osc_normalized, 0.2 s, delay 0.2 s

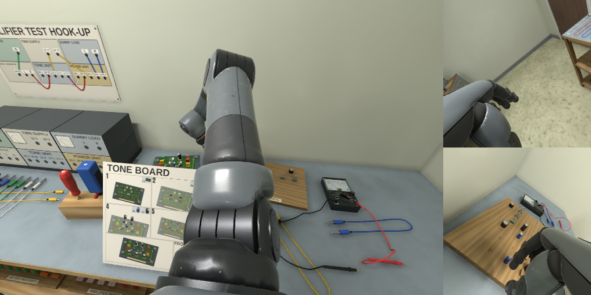R 135 -706 81, -4 -3 -100, -99 12 3, 7, tips 16 30 123, 25 63 125, 6 44 75, -13 40 66. L 556 242 384, 0 0 -100, -100 0 0, 96, tips 17 13 122, 29 -106 123, 6 -107 125, -18 -107 121. Base. Head -83 35. Camera 61 -87 608, 10 -81 -58, -99 -12 0

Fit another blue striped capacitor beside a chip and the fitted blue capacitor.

[-0.271, 0.033, -0.026, -0.008, 0.012, -0.215, 0.87, 0.000, 0.000, 0.000, 0.000, 0.000, 0.000, 0.000, 0.000, 0.000, 0.000, 0.000, 0.000, 0.000, 0.000, 0.000, 0.000, 0.000, 0.000, -1.00, 0.000, 0.000, 0.000, 0.000, 0.000, 0.000, 0.000, 0.000, 0.000, 0.000, 0.000, 0.000, 0.000, 0.000, 0.000, 0.000, 0.000]
